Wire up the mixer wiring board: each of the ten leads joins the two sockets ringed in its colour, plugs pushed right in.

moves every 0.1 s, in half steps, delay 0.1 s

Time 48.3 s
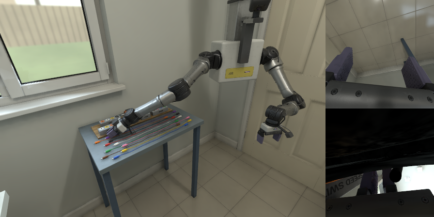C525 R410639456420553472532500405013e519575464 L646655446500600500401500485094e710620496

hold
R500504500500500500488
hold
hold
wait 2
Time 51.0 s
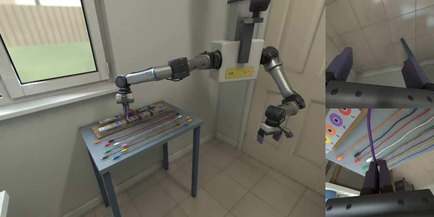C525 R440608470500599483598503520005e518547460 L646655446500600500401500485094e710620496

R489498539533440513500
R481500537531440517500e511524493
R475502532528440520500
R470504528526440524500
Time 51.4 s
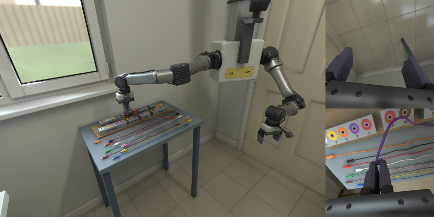C525 R437608477491599505579504561005e520553459 L646655446500600500401500485094e710620496

R464508521524440528500
R461512515520438530500
R459516507517438532500
R458520500513440533500
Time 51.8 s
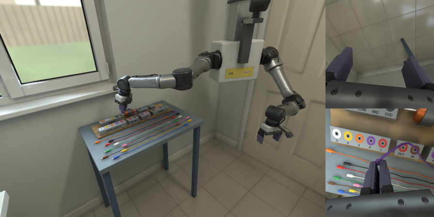C525 R428610481467594510544506590005e523560458 L646655446500600500401500485094e710620496

R458532494509444533500
R462544493506450529500
R474548498502470518500
R486546503
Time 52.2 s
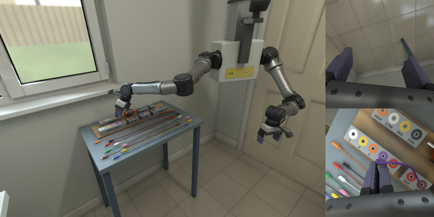C525 R421618480448585500511506599005e524568459 L646655446500600500401500485094e710620496

R494528501500498502500
R500510500
hold
hold
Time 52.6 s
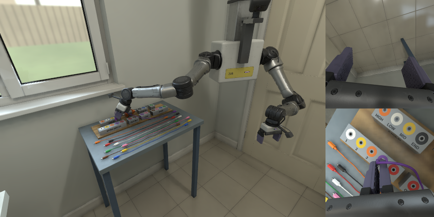C525 R420622480447585500510507599005e523570459 L646655446500600500401500485094e710620496

R500506502
R502512502
R502514502
R502514502
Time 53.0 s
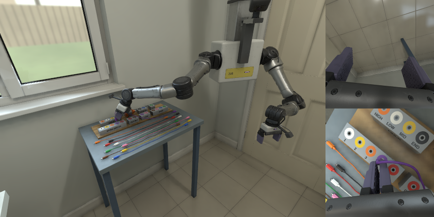C525 R421624480447585500510507599005e523571460 L646655446500600500401500485094e710620496

R500516500
R500516500
R502516498
R504520498
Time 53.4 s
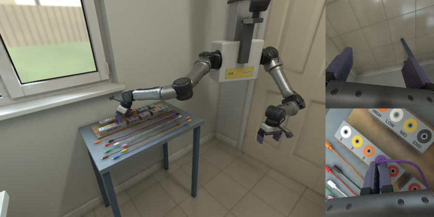C525 R421627481446584500510507599005e523573460 L646655446500600500401500485094e710620496

R504526496e500502502
R506530497e496504504
R508530497
R508526497
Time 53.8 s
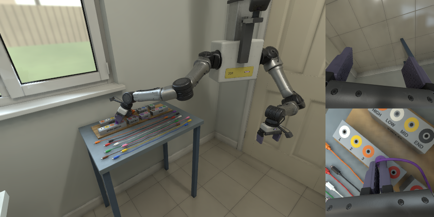C525 R420628480444583501511506599005e524574460 L646655446500600500401500485094e710620496

hold
hold
R504516498498498496500
R500506498498500498512
R500502500500500498500
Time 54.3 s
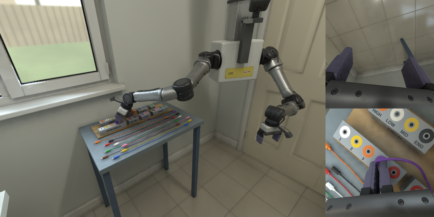C525 R420628480444583500511507599005e524574460 L646655446500600500401500485094e710620496

hold
R498502500
hold
hold
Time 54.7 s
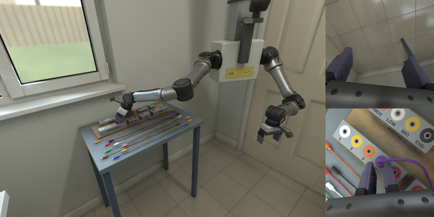C525 R420628480445583501511506599017e523574460 L646655446500600500401500485094e710620496

R504498500
R514482499
R528466502
R551452508
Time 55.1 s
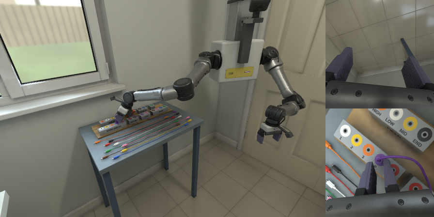C525 R423625481445583501511506599017e526572458 L646655446500600500401500485094e710620496

R573448518498496496500
R592454528500490482500
R601462537501482468500
R603472543502474458500e505444490
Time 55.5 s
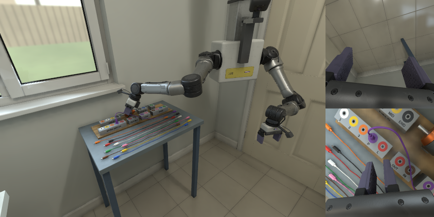C525 R441615486454589497504506600017e535564452 L646655446500600500401500485094e710620496

R599482544502470452500
R590490546507468446500
R587496543511466445500
R583500543513466445500
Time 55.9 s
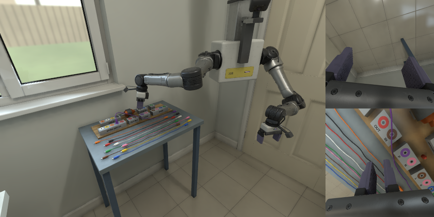C525 R460612495489599494483504599017e532556452 L646655446500600500401500485094e710620496

R579502543515464445500
R575506542518464447500
R571508542522464448500
R571512542526464448500
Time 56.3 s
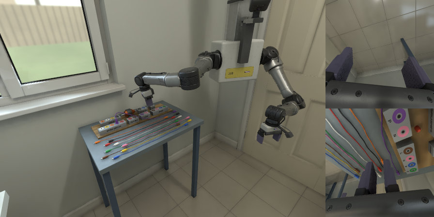C525 R476613504526596509460502592017e531559454 L646655446500600500401500485094e710620496

R569514542528464450500
R569518540532464455500
R569522540534464457500
R571528540536466459500
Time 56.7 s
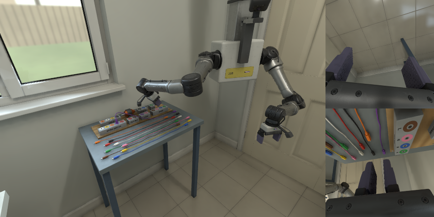C525 R490617512549578539438500578017e537569452 L646655446500600500401500485094e710620496

R569532542535468463500
R567540542529472470500
R561544539522480478500
R546542530513490489500
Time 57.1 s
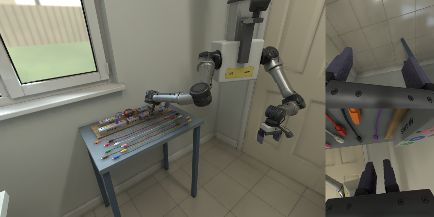C525 R504625521554555563424501565017e549582452 L646655446500600500401500485094e710620496

R528534520
R511520509
hold
hold
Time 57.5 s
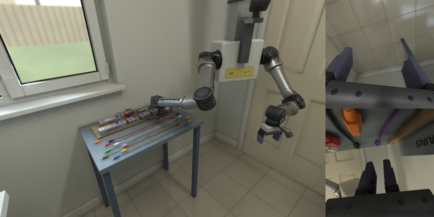C525 R508630523554553565423500564017e551586453 L646655446500600500401500485094e710620496

hold
R511512515500498500496
R520524528500496500500
R523532532500496500500
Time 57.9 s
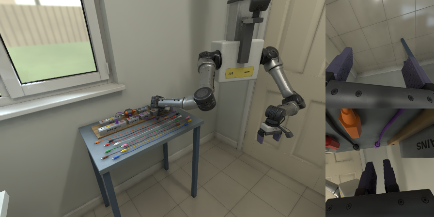C525 R510632526553553566422500563017e553588453 L646655446500600500401500485094e710620496

R520532528500496500500
R511528515
R505524506
R502518500
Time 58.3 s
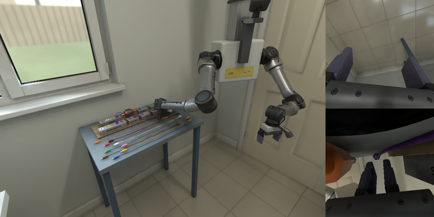C525 R513638530552553567421500561017e554592455 L646655446500600500401500485094e710620496

R500512500
hold
hold
R500500500500500500487
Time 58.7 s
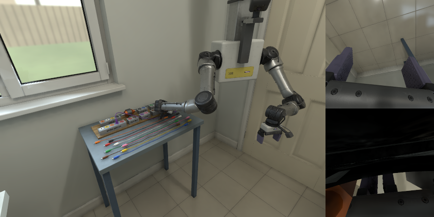C525 R513639530552553567421500561013e554592455 L646655446500600500401500485094e710620496

hold
hold
hold
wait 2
R494478496
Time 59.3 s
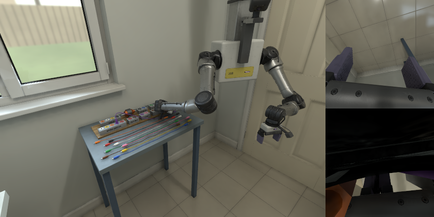C525 R513639530552553567421500561004e554592455 L646655446500600500401500485094e710620496

R487454489
R472432480498500502500
R456422474494504505500
R440420471483514515500
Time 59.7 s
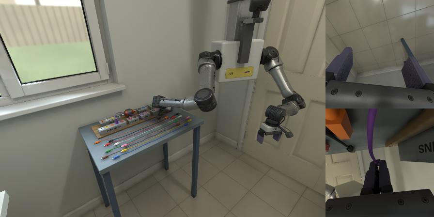C525 R507627526551555565421500562004e551585453 L646655446500600500401500485094e710620496

R430426472472524526500
R428438476465530535500
R433450480465532539500
R441462483466534543500
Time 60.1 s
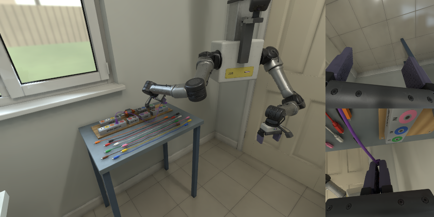C525 R493613521546579540435499576004e536568453 L646655446500600500401500485094e710620496

R445470485468534547500
R447478485472534552500
R451482486475536554500
R453488484479536554500
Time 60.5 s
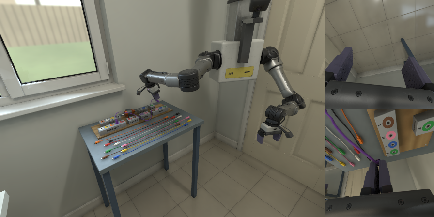C525 R482608518520597512457497590004e530558454 L646655446500600500401500485094e710620496

R455494482483536555500
R456500480489536557500
R456506478491536557500
R454516476495534558500
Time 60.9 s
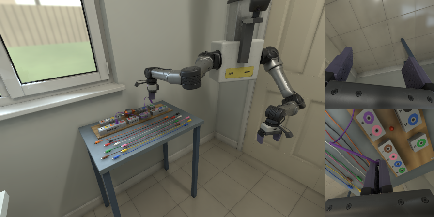C525 R472608514481598503484494599004e535557452 L646655446500600500401500485094e710620496

R452526476499534556500
R450540476502530548500
R450552478503522536500
R459552485504512520500
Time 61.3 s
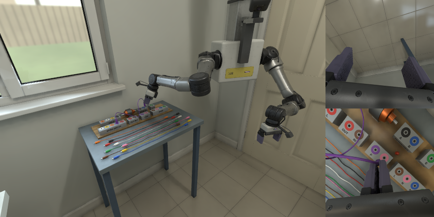C525 R462615509451586510508493599004e544567449 L646655446500600500401500485094e710620496

R472546494
R486528499
hold
hold
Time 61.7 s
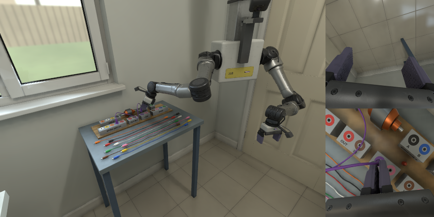C525 R458622508448585512510492599004e544572450 L646655446500600500401500485094e710620496

hold
hold
R502506500
R502510502
R502514502
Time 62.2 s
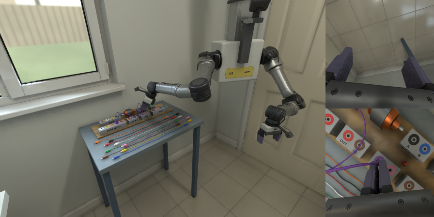C525 R458623508448585512510492599004e544573450 L646655446500600500401500485094e710620496

R500514500
R500514498
R500514500
R502516500
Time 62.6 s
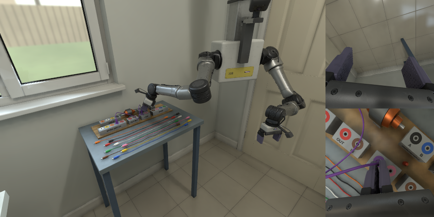C525 R458625508448584512510492599000e545574451 L646655446500600500401500485094e710620496

R502520500
R504526498
R506530499
R508534499
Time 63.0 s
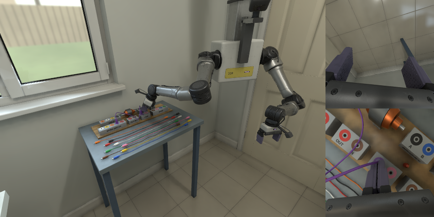C525 R458626508446583513511492599000e546576451 L645655446500600500401500485094e710620496

R510534499
hold
hold
hold
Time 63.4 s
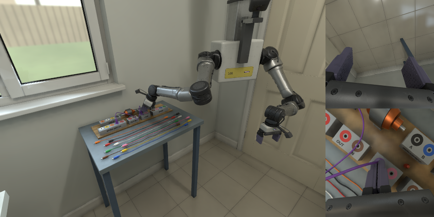C525 R458626508444582513511492599000e546577451 L645655446500600500401500485094e710620496

hold
R512536501
R514538501
R516542501
R516544499
hold
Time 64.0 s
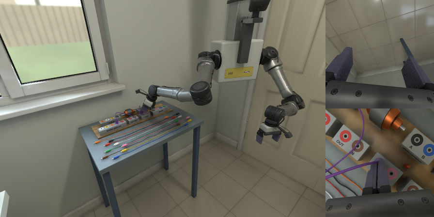C525 R458626508444582513511492599000e547578451 L645655445500600500401500485094e710620496

hold
hold
hold
hold
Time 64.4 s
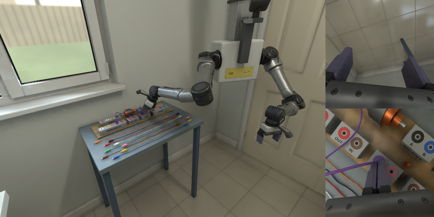C525 R459627508444582513511492599000e548578451 L646655445500600500401500485094e710620496

R504536502
R502536502
R502538502
hold
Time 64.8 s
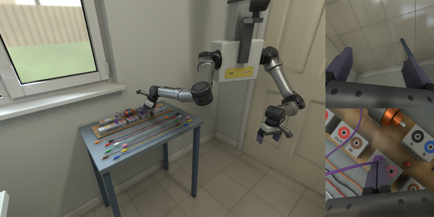C525 R459627508444582513511492599000e547578451 L646655445500600500401500485094e710620496

hold
R500520500499500494500
R500506500500500498517
R500502500
hold
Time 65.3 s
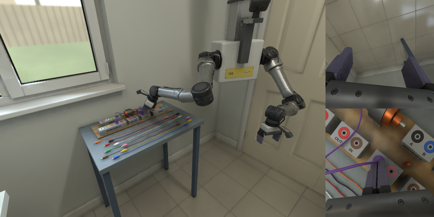C525 R459627508444582513511492599007e548578451 L646655446500600500401500485094e710620496

R498502500498500498500
hold
hold
R504498500
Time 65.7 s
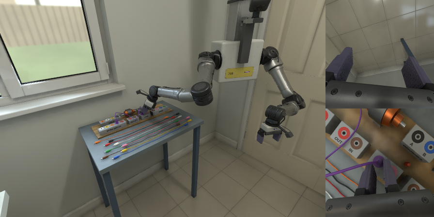C525 R459627508445582512511492599017e547578451 L646655446500600500401500485094e710620496

R512482497
R525462492
R542444481499498494500
R555438468499494484500e534424477
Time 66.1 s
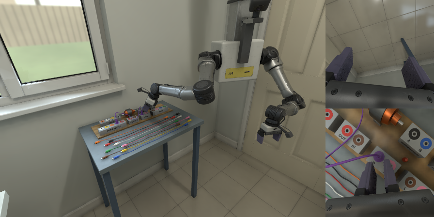C525 R464620507446583512510492599017e551572449 L646655446500600500401500485094e710620496

R556450451497486466500
R553466440496480450500
R549480444497476440500
R550490454499476436500
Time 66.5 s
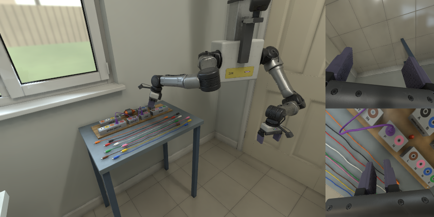C525 R475612496473596505495494600017e553553446 L646655446500600500401500485094e710620496

R549500468501476436500
R546504478506476434500
R543508492510476435500
R538510503511476437500
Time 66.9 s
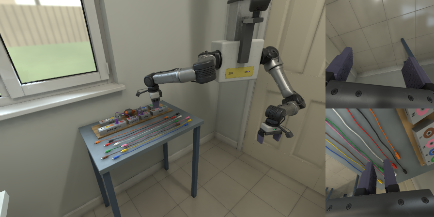C525 R485612491518598508476497597017e545547448 L646655446500600500401500485094e710620496

R529516516515476437500
R520522528519476437500
R509526535521478440500
R499532540523478442500
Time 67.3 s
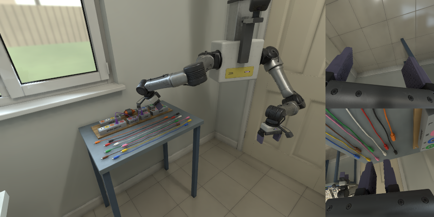C525 R490616496556578526459500591017e534553452 L646655446500600500401500485094e710620496

R492544542524480448500
R491552539524484458500
R500552526514490475500
R509546513
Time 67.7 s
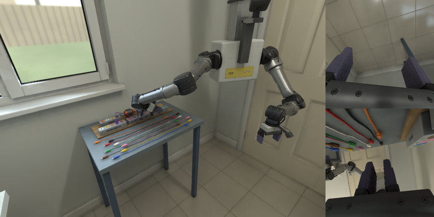C525 R488626503573553544448500586017e525567458 L646655446500600500401500485094e710620496

R510528505
hold
R500500500
hold
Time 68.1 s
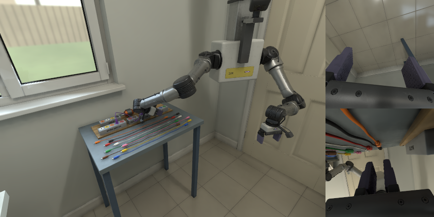C525 R490630504573553544448500585017e525569458 L646655446500600500401500485094e710620496

hold
R515512509500498500495
R529524518500496500500
R532532523500496500500
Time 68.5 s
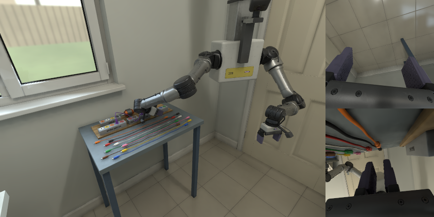C525 R493632506572553545447500585017e527571457 L646655446500600500401500485094e710620496

R526532520500496500500
R515530511
R506524504
R500518500
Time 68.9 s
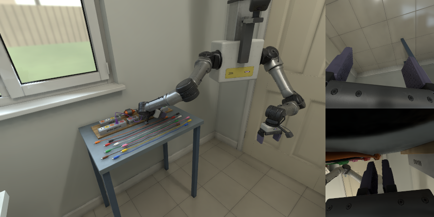C525 R496638508571553546445501584012e529574457 L646655446500600500401500485094e710620496

R500512502
hold
hold
R500502500500500500488
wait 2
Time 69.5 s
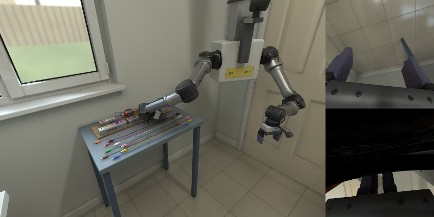C525 R496639508572553546446501584012e528575458 L646655446500600500401500485094e710620496

hold
hold
R500502502
hold
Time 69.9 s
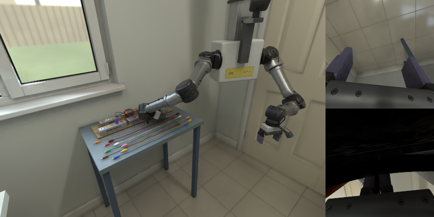C525 R496639508572553546446501584005e528575458 L646655446500600500401500485094e710620496

hold
R492482499e498480496
R483458493
R463438483500500502500
R446428473498502504500
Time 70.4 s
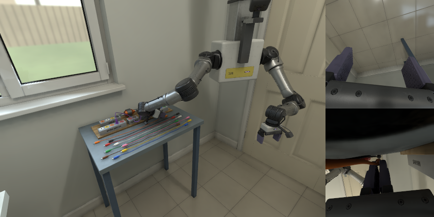C525 R494634507571553546445501584005e527570457 L646655446500600500401500485094e710620496

R426428468493510513500
R412432469488520525500
R408440470483526535500e446426526
R410450470480530542500e447410528
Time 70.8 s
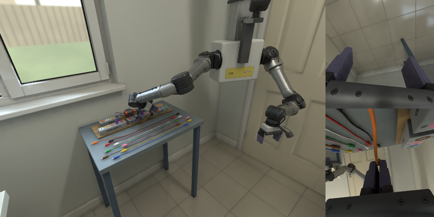C525 R476618500566568533456499590005e518558461 L646655446500600500401500485094e710620496

R414460471482534549500
R418466471484536551500
R424476472487536553500
R426480472491536555500
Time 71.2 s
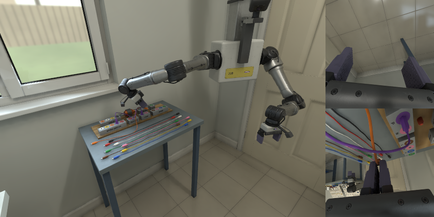C525 R460611495547588512477499597005e513547464 L646655446500600500401500485094e710620496

R428486470497536556500
R428490468501536556500
R431496466503536554500
R433500466507536555500
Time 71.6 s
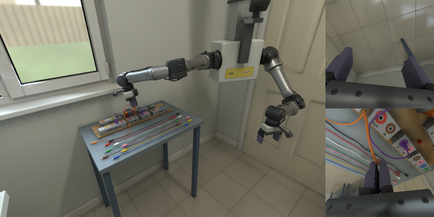C525 R445608488511599503504497600005e517547461 L646655446500600500401500485094e710620496

R431506464513536555500
R429512462516536553500
R425522462518536552500
R423530461520534548500
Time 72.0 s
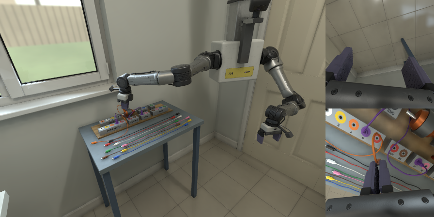C525 R430609481475596514532495595005e522559459 L646655446500600500401500485094e710620496

R427542466519528538500
R434550474514518525500
R451550488507508513500
R470544497504502504500
